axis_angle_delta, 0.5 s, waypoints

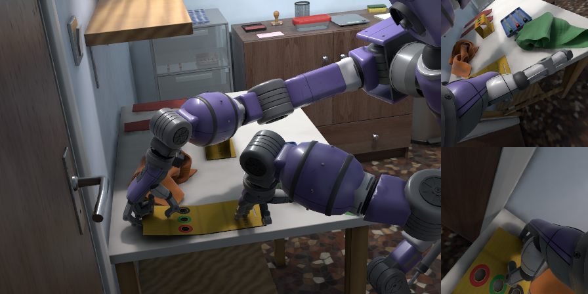R 735 -187 790, -21 7 -97, 93 -30 -22, 29, tips 16 17 107, 16 77 108, 6 43 74, -10 40 66. L 563 5 794, 6 27 -96, 16 95 28, 66, tips 123 -19 41, 21 -42 64, 4 -160 93, -16 -148 93. Base. Camera 984 797 1432, -35 -83 -43, -90 43 -8

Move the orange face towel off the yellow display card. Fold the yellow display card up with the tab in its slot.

right position: -2.8 0.8 3.9; rotation: 0.26 0.97 0.00 2.0; gripper: 2.8; thumb: 0.0 0.0 0.0; index: 0.0 -0.2 -0.1; middle: 0.0 0.0 0.0; ring: 0.0 0.0 0.0
left position: 0.1 0.4 -0.9; rotation: 0.97 0.03 0.22 4.1; gripper: 5.1; index: 0.0 0.0 0.0; middle: -0.9 1.3 1.4; ring: -0.1 0.3 0.3
base: 0.0 0.0 0.0
